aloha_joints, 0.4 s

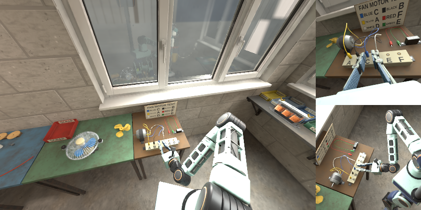R joints 23 92 22 141 -33 -89 -54, 375 196 825, 76 49 -43, 55 -83 2, 23. Torso joints 436. Base. Camera 1 151 1578, 72 14 -68, 19 -98 0
[0.399, 1.612, 0.381, 2.455, -0.575, -1.560, -0.937, 0.17, 0.436, 0.000, 0.000, 0.000]

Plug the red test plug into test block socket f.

[0.472, 1.365, 0.343, 2.513, -0.524, -1.338, -0.794, 0.17, 0.436, 0.000, 0.000, 0.000]
